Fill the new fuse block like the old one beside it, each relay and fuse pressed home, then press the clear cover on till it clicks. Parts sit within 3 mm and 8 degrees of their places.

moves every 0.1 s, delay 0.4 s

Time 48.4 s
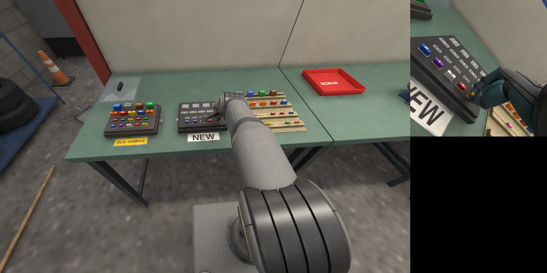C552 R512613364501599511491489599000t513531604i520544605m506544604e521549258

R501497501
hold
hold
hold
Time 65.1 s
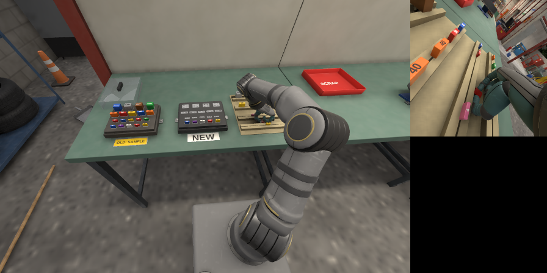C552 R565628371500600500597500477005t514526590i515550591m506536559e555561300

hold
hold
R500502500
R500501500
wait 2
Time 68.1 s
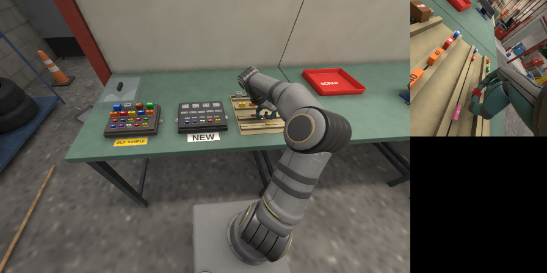C552 R565621371500600500597500477005t514526591i516550592m505537556e553559298

hold
R500500497500492500500
R499500494500484500500
R499500490500478500500
R498500489500476500500
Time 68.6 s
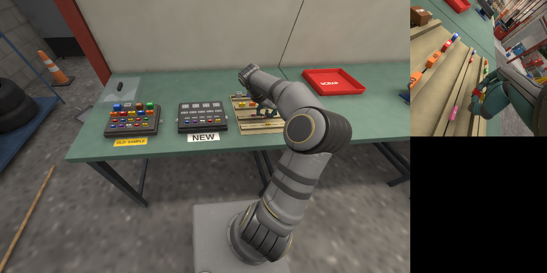C552 R564620371500600500597500477005t514526591i516550591m505537555e553559298

R498500489500476500500
R498500490500475500500
R499500490499475500500
R499500490500475500500
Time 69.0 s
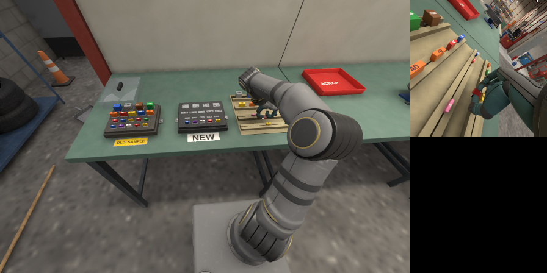C552 R564620368500600500600500498005t514526591i516550591m505537555e551554291

R498500489500476500500
R498500489500476500500
R499500490500476500500
R499500490500475500500
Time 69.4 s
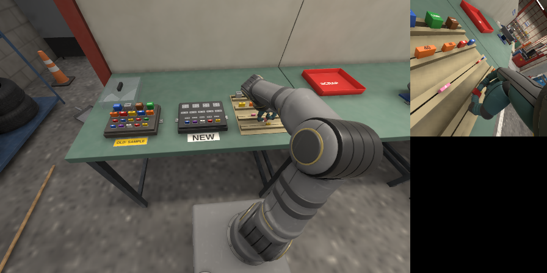C552 R563620365500600500597500523005t514526591i516550591m505537555e547550283

R499499490500475500500
R499499490500475500500
R499499490500476500500
R499499490500476500500
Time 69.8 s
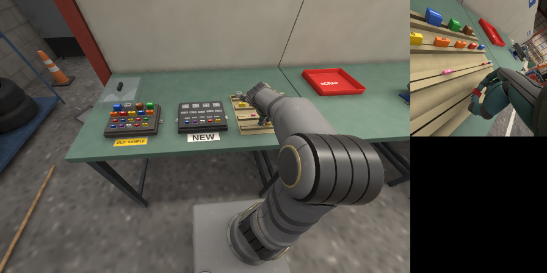C552 R563620361500600500585500553005t514526591i516550591m505537555e535547271

R499499490500475500500
R499500490500475500500
R499500490500475500500
R498500490500475500500
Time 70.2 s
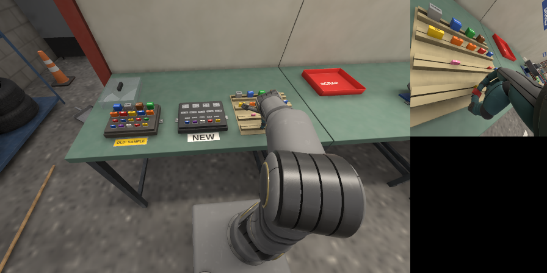C552 R562620357500600500567500575005t514526591i516550591m505537555e527547265

R498500490500475500500
R498500491500475500500
R499500491499475500500
R499500490499475500500
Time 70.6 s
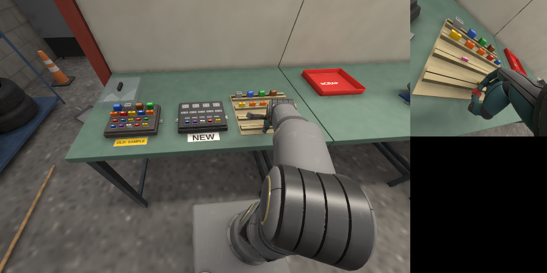C552 R562620354500600500546500589005t514526591i516550591m505537555e527547261

R499500490500475500500
R499500491500476500500
R499500494500483500500
R499500497500490500500
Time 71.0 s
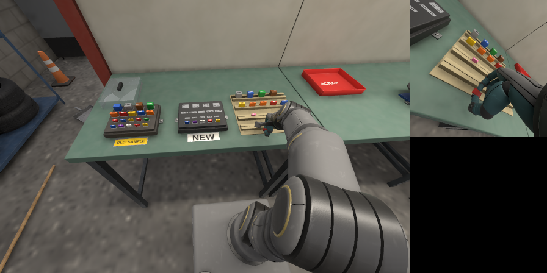C552 R561620351500600500519500598005t514526591i516550591m505537555e530547257

hold
hold
hold
hold
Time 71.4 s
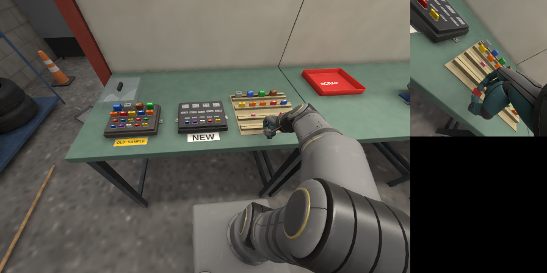C552 R560620348500600500494500600005t514526591i516550591m505537555e533547255

R501505501
R501511500
R501515500
R500515500
R500511501
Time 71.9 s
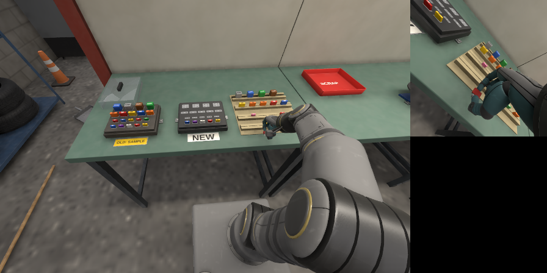C552 R560620348500600500492500600005t514526591i516550591m505537555e534547255

hold
hold
hold
hold
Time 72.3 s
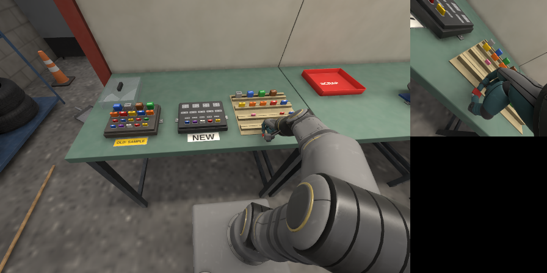C552 R560624348500600500492500600005t514526591i516550591m505537555e535547257

hold
R500501500
R500502500
R500503501
R501503501
R501503501
R500503500
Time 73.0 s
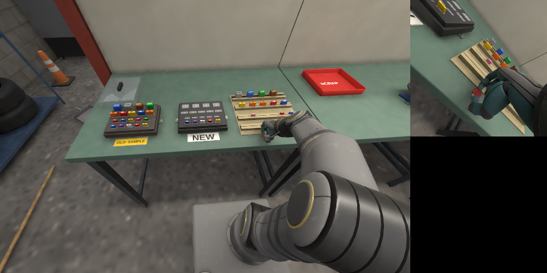C552 R560625348500600500492500600005t514526591i516550591m505537555e535547257

R500503501
R500503501
hold
R500502500
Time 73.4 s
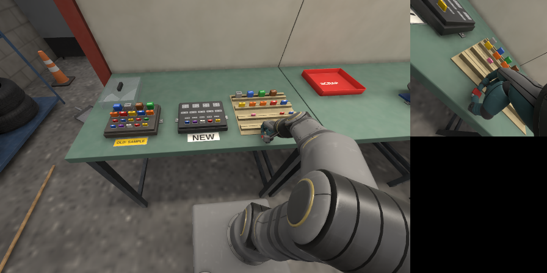C552 R560626348500600500492500600005t514526591i516550591m505537555e535547258

R500503500
hold
R501503501
R501503501
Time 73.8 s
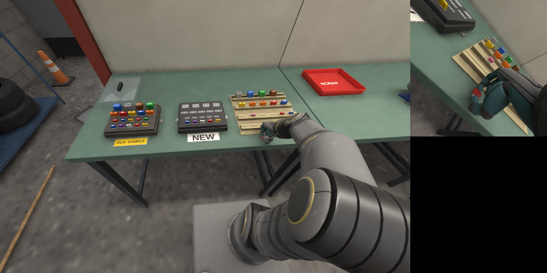C552 R560627348500600500492500600005t514526591i516550591m505537555e535547258

R500503501
R500503500
R500503500
R500500501
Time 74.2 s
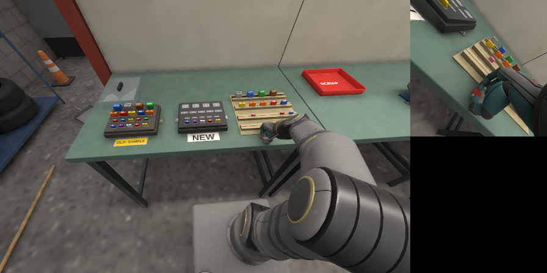C552 R560628348500600500492500600005t514526591i516550591m505537555e536547258

hold
Rt501504498
hold
hold
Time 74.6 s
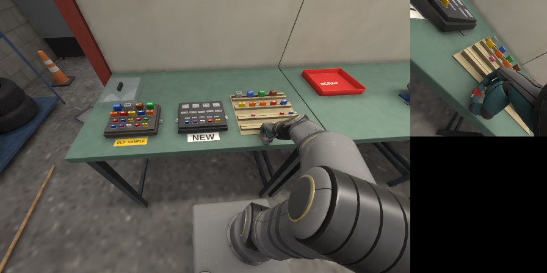C552 R560629348500600501492499600005t514526591i516549591m505537555e536547259

hold
Ri500497499
Rt500502500i500499500
Rt500499500i500501500
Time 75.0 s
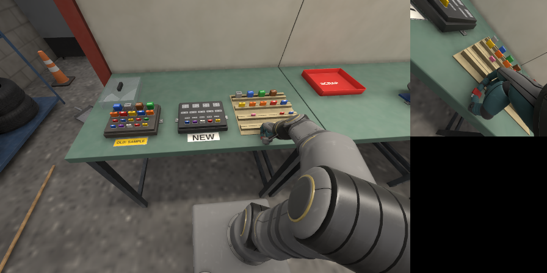C552 R560629348500600500492500600005t515526591i516549591m505537555e536547259

hold
Rt500498500i500502500
Rt500497500i500503500
Rt500495500i500505500
